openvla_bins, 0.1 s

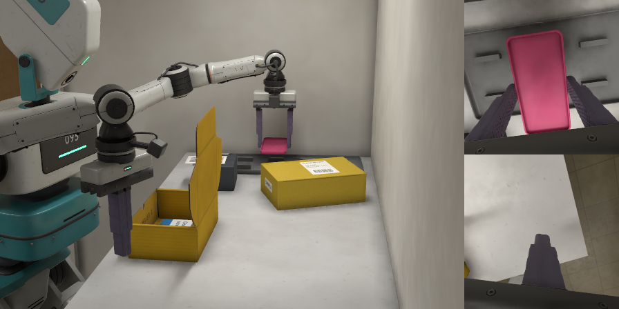R -194 165 1147, 1 96 28, -57 24 -78, 0. L 132 -34 2018, 1 96 28, 99 2 -11, 78. Base. Camera 1411, -1 -96 -28

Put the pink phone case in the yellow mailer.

128 128 128 128 128 128 0 119 129 111 128 128 128 149 128 128 128
